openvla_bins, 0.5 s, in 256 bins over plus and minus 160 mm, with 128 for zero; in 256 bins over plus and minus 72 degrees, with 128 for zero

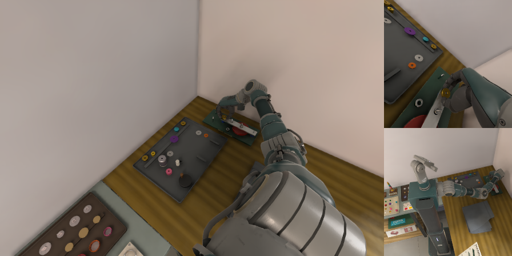R 168 -61 895, 0 66 75, -86 -39 34, 20, tips 13 29 124, 24 64 126, 7 64 125, -10 40 65, -21 39 58. Base. Head -46 48. Camera 683, 0 -67 -75

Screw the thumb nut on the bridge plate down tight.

130 128 128 128 190 198 7 130 133 125 127 126 126 128 125 127 128 128 125 128 129 126 128 128 128 128 128
